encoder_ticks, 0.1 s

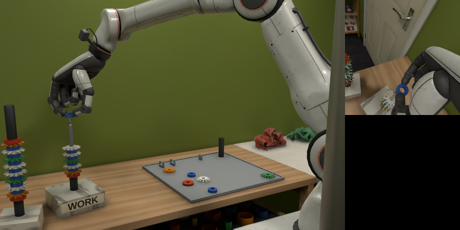R joints -31 23 77 4 56 -27, 607 439 262, -18 12 -98, 77 63 -6, 13, tips 24 41 155, 25 87 156, 9 63 93, -14 60 83, -30 58 75. Torso joints 460. Base. Camera -384 588 448, 89 -42 -19, -43 -90 -1
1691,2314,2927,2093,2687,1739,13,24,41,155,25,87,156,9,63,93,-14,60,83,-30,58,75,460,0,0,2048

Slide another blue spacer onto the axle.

1687,2314,2932,2093,2682,1744,0,25,45,154,26,83,155,9,63,93,-14,60,83,-30,58,75,460,0,0,2048
